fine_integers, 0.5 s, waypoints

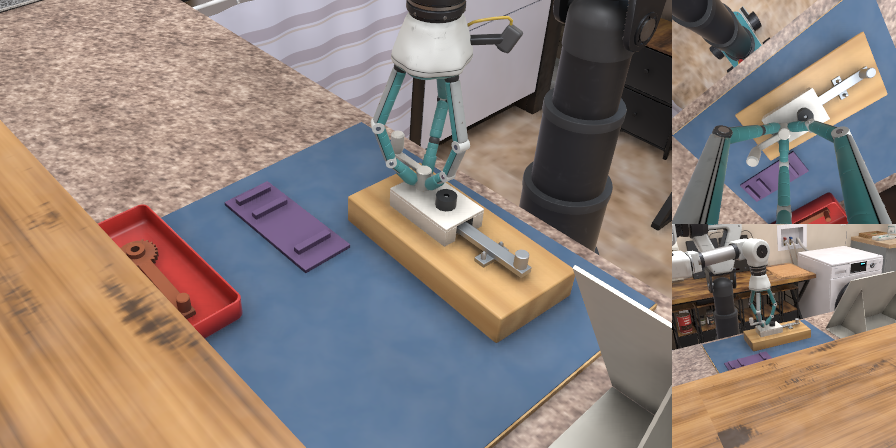R 396 47 96, 2 1 -100, 90 43 2, 12, tips 0 -13 198, 11 6 199, -10 6 198. Camera 926 555 636, -47 -60 -64, -78 63 -1
39568,4733,9557,16676,26563,324,1171,0,-1261,19830,1137,604,19862,-980,557,19836

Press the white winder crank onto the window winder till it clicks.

39539,4698,8067,16686,26573,260,2282,0,939,18930,-1863,-1096,18362,1920,-1043,18436
